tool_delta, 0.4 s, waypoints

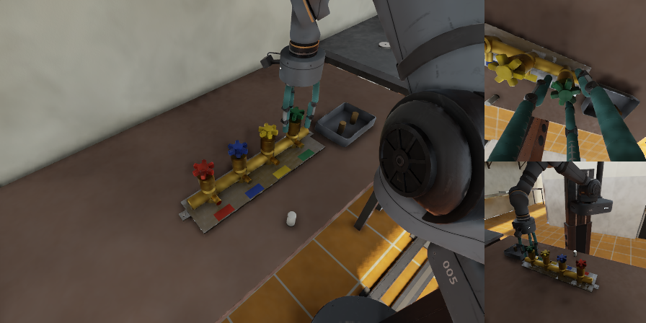R 122 455 563, 0 100 0, -23 0 97, 58. Base. Camera 552, -4 74 67, 100 6 0

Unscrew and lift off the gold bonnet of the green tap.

R500500500500500502460 B500500500
